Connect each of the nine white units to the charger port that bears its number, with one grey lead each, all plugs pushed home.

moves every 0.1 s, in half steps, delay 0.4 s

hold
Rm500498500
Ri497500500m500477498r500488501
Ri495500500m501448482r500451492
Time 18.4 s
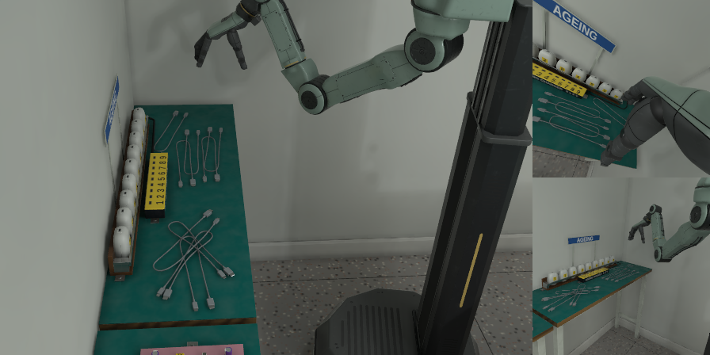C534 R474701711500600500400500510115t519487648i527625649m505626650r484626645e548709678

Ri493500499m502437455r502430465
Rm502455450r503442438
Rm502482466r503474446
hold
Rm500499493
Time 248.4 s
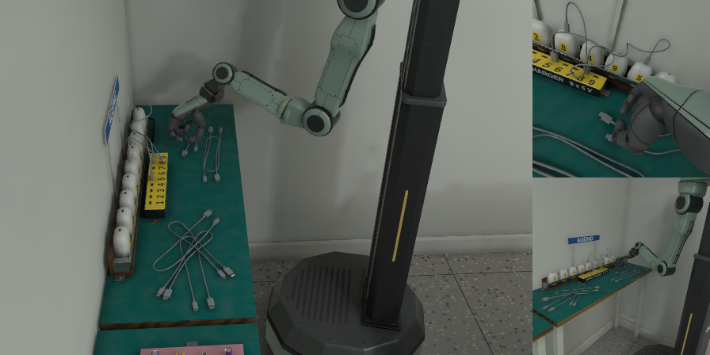C534 R445770702500595470400502507004t522540629i524573631m508553589r487548580e553733687

R499518496
hold
hold
Rt500501500i500498500
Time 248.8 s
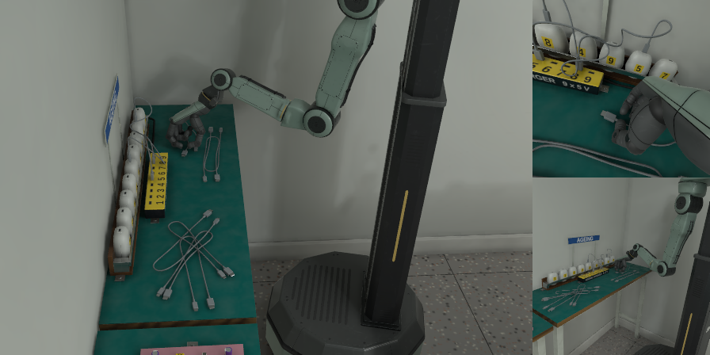C534 R445775701501595469401505514004t522540629i524573631m508553589r487548580e553733686

Rt500504500i500494500
hold
Rt500504500i501494499
Rt500503500i501494499
Rt500503500
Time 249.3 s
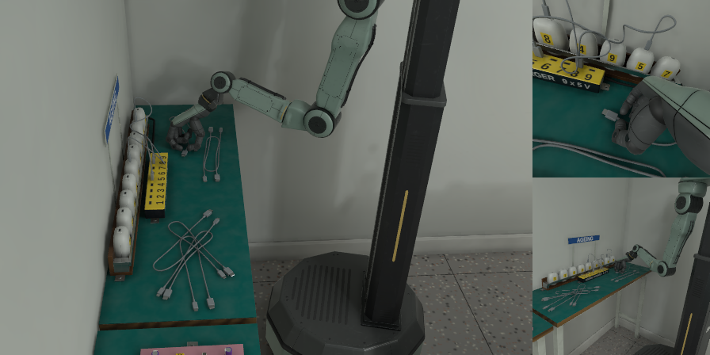C534 R445776701501595469401505514001t522541629i524571631m508553589r487548580e553733686

Rt500504500
R500496500t500499500i499500500
R500490502t500502498i500497498m500500499r500500499
R501484504t501506496i502494496m500500496r500500496
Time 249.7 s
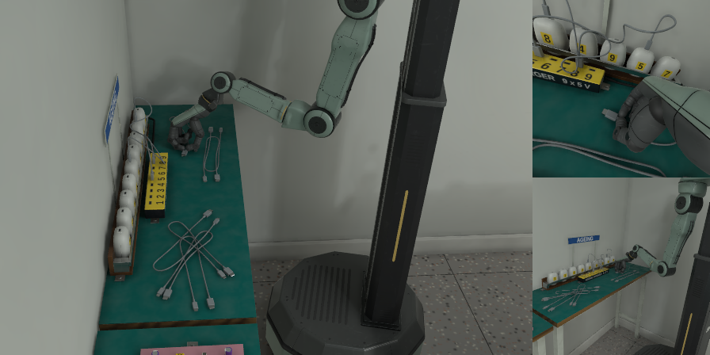C534 R445776701501595469401505514000t522545629i525564631m508553589r487548580e554734686

R499478508t501509495i502491495
R499478508m500500496r500500496
R499478506m500500496r500500497
R499484504m500500496r500500497
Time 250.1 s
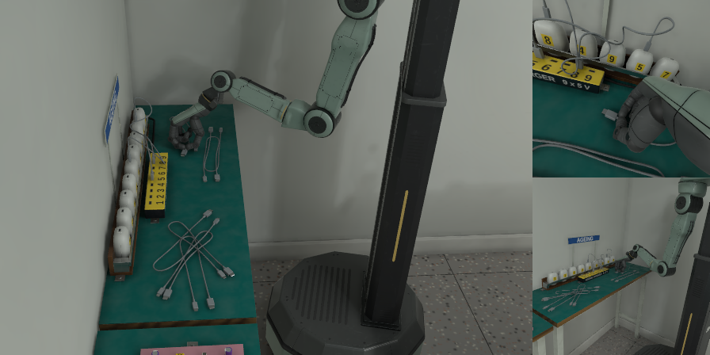C534 R445774701501595469401505514000t522546629i525563630m508553588r487548578e553733686

R501492504m500500496r500501497
R500496502m500500496r500501497
R500498500
Rm500500497r500501497
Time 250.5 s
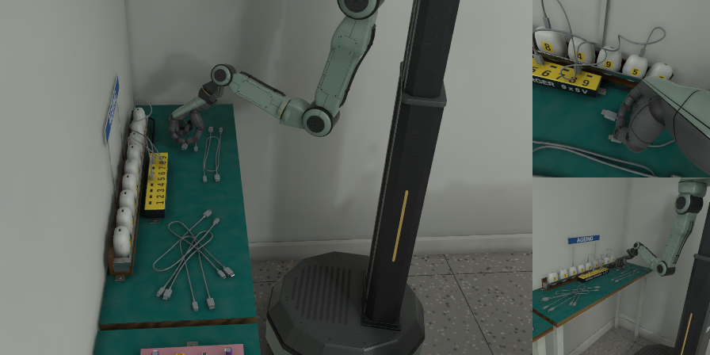C534 R445770703501595469401505514000t523546629i526563631m508553582r487549573e552733687

hold
R500498498500498502500m500501498r500501498
R499492496505494505500
R499482494512488513500r500501499
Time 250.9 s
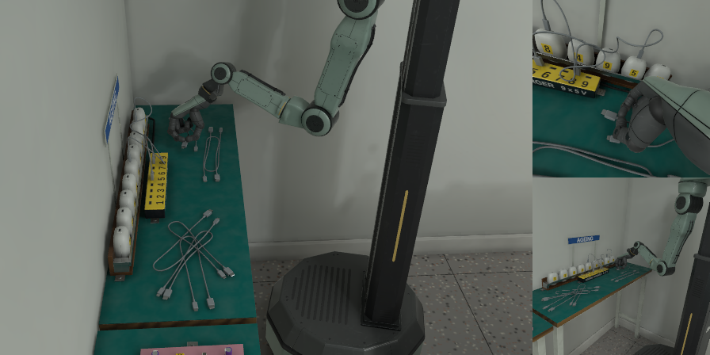C534 R445769703501595469401505514000t523546629i526563631m508553578r487550570e552733687

R496472482521480521500
R494466473528472526500
R493464465530470528500
R489466461530470530500
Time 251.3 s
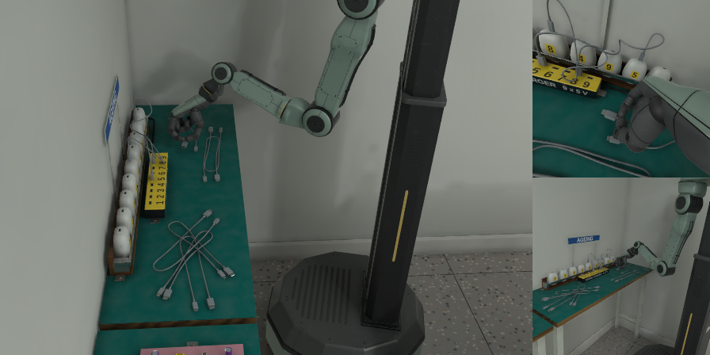C534 R444767702497596473400500509000t523546629i526563631m508554576r487551568e553733687

R488470459530468530500
R488472459530468530500
R488472457530470530500
R488474455528470530500
